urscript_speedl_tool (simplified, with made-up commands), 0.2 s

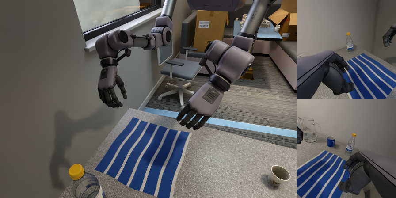R -129 376 500, 33 94 -10, -31 1 -95, 38, tips 15 20 124, 23 73 125, 5 73 125, -13 73 122, -34 74 109. L 104 375 397, -34 91 24, 59 1 81, 37, tips 15 -21 125, 23 -73 126, 5 -73 125, -13 -74 122, -34 -74 109. Base. Camera 561, -3 60 80, 100 6 0

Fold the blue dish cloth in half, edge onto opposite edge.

right: speedl(in_tool([-0.034, 0.001, 0.091, 0.00, 0.00, 0.00]), a=5)
right: rq_move(153)
right: set_thumb([0.000, 0.000, 0.000])
right: set_index([0.000, 0.000, 0.000])
right: set_middle([0.000, 0.000, 0.000])
right: set_ring([0.000, 0.000, 0.000])
right: set_little([0.000, 0.000, 0.000])
left: speedl(in_tool([-0.042, 0.002, 0.086, 0.00, 0.00, 0.00]), a=5)
left: rq_move(155)
left: set_thumb([0.000, 0.000, 0.000])
left: set_index([0.000, 0.000, 0.000])
left: set_middle([0.000, 0.000, 0.000])
left: set_ring([0.000, 0.000, 0.000])
left: set_little([0.000, 0.000, 0.000])
set_base([0.000, 0.000, 0.00])
